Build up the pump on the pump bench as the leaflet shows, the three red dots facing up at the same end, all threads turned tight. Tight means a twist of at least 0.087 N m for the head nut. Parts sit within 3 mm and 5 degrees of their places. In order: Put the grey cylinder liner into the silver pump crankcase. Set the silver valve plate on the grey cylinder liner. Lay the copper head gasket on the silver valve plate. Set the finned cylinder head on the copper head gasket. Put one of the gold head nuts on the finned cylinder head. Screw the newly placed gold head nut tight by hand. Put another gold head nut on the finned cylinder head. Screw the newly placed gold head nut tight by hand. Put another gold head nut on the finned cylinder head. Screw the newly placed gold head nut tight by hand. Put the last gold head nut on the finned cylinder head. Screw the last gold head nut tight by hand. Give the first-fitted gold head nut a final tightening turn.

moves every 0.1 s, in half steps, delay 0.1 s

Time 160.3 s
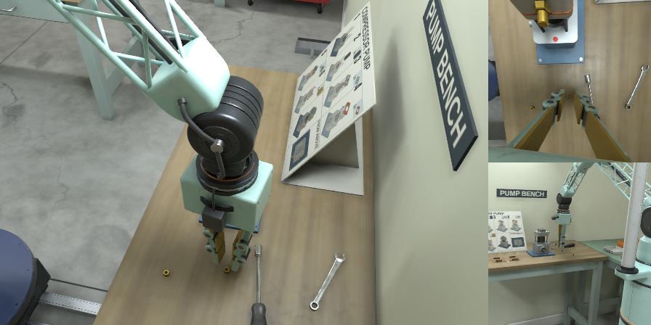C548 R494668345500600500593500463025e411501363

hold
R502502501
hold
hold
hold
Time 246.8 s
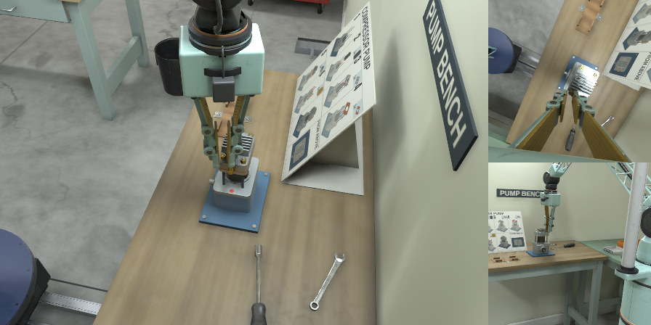C548 R491633378500600500599500516015e398477384

R494500500500550500500
R492500500500574500500
R492498500500578500497
R492498502500578500500
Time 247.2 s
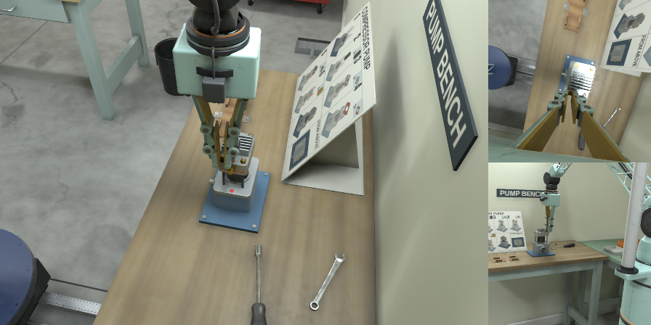C548 R490634378500600500598500482010e397477384

R493498504501578502500
R493498504502578501500
R495498505502572499500
R497498503500544500500
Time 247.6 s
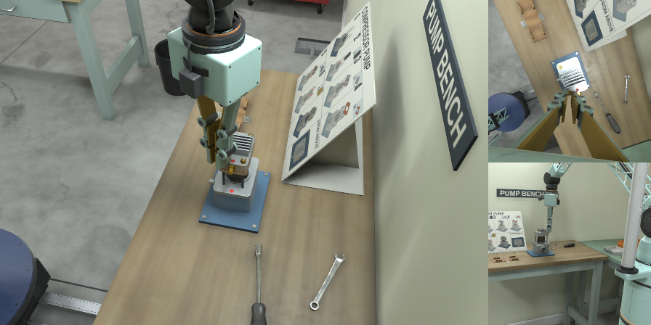C548 R489634379501600500571499429009e396476384

hold
hold
hold
R501498498501466502505
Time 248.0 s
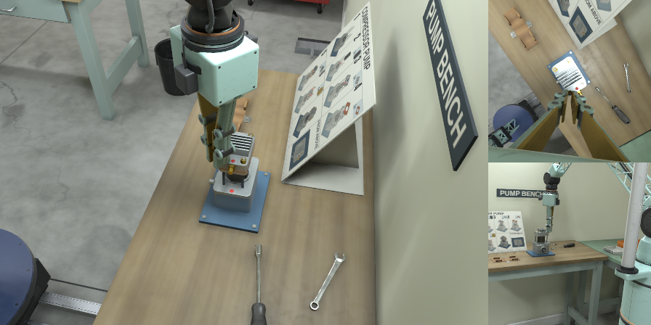C548 R489634379500600499561499421009e396475385

R505498496500432500500
R505498496500422500500
R505500496500424500500
R507502496500424500500
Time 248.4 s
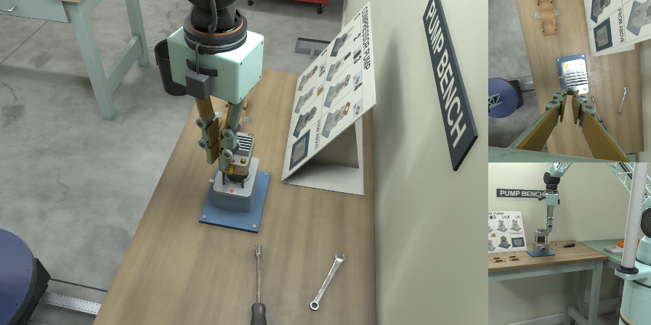C548 R490633378500600500591500458015e397476384

R508502498500422500500
R506500500500422500500
R506500500500434500494
R500500500500490500500
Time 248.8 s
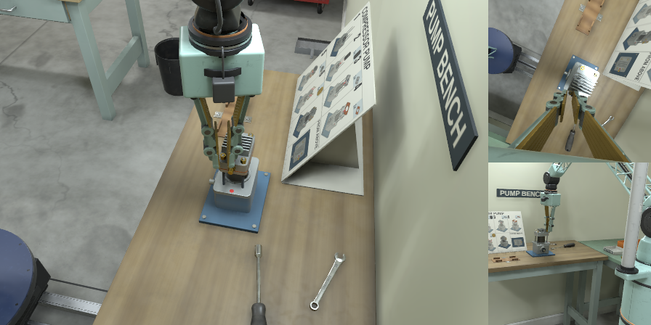C548 R491633378500600500599500516015e398477384

R496500499500550500500
R494500500499576498500
R492500502500578500497
R492500502500576500500
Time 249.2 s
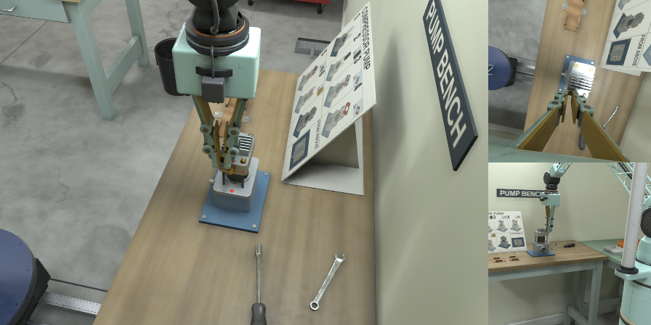C548 R490634378501600500598499481010e397477384

R493500504501576502500
R493500504502576501500
R495500504502566501505
R498500501500512500500
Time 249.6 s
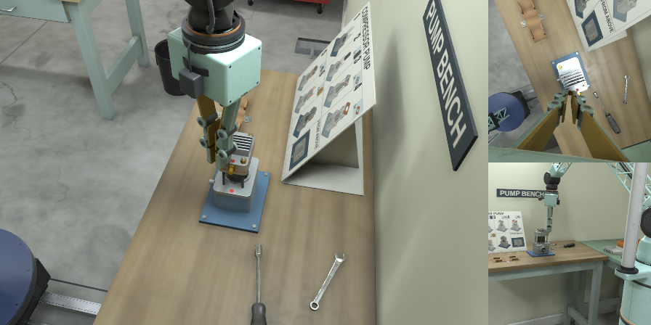C548 R489634379501600500571500430010e396476384

R503500497501452502500
R507498496501424502500
R507500496500420500500
R506500498500422500500
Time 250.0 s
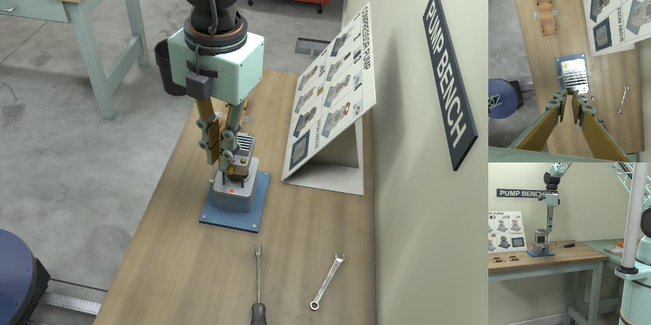C548 R490633378500600500591500458015e397476384

R508500498500422500500
R508500500500422500500
R506500500500434500494
R500500500500490500500
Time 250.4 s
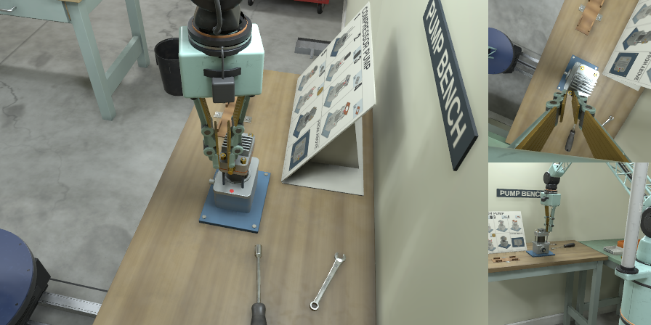C548 R491633378500600500599500516015e397477384

R496502499500550500500
R492500500500576500500
R492500502500578500497
R492500502500578500500
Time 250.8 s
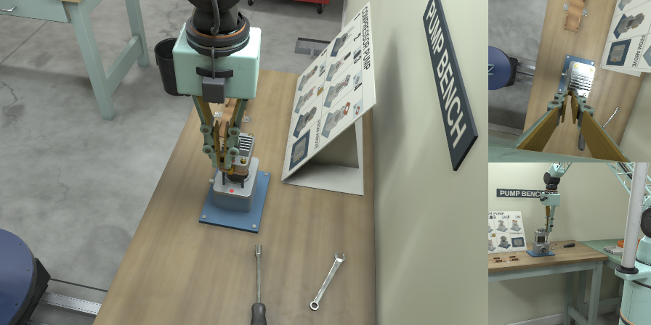C548 R490634378500600500598500482010e397477384

R493500504501578502500
R493500504501578502500
R495500504501566502505
R498500501501510502500
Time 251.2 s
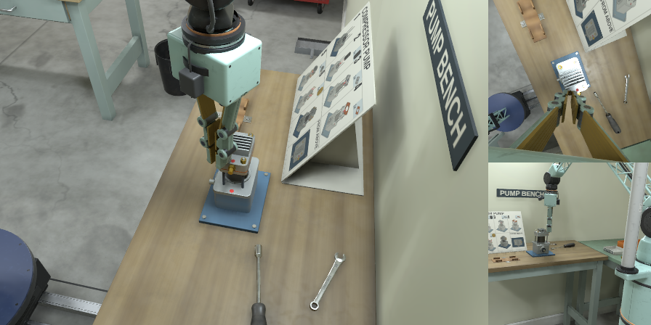C548 R489634379500600499571499430010e396476385

R503500497501450502500
R505500496500426500500
R507500496500422500500
R508500498500422500500
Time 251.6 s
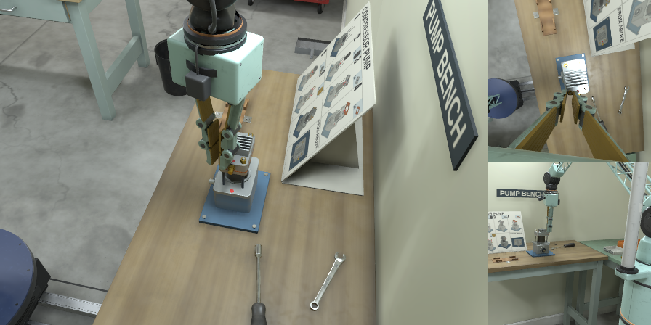C548 R490634378500600499591500458015e397476384

R508500498500422500500
R506500500500422500500
R506500500500434500494
R502500499500490500500
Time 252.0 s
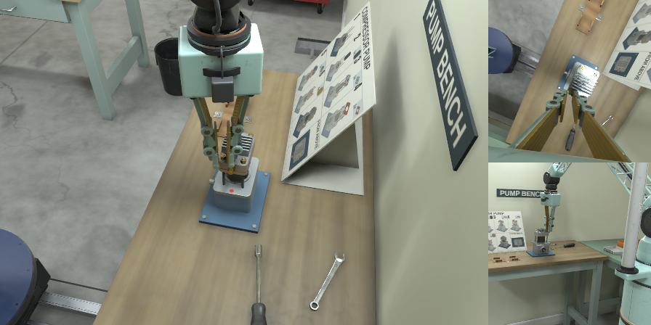C548 R491633378500600500599500516015e397477384

R496500499500548500500
R492500500500576500497
R492500500500580500500
R492500502500578500500
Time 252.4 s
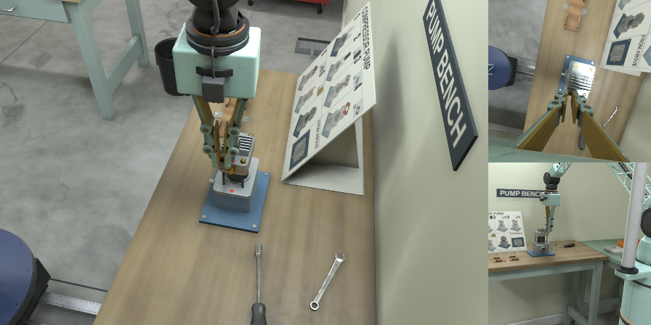C548 R490634378500600500598499481010e397477384

R493500504501576502500
R493500504502576501500
R495500504502566501505
R498498501500510500500
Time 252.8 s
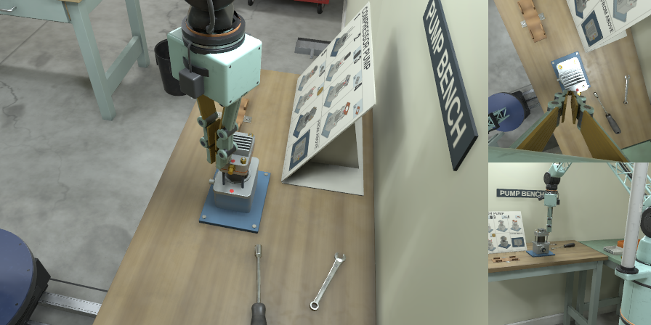C548 R489634379501600500571499430009e396476384

R503498497501452502500
R505498496501426502500
R507502496500420500500
R506502498500422500500
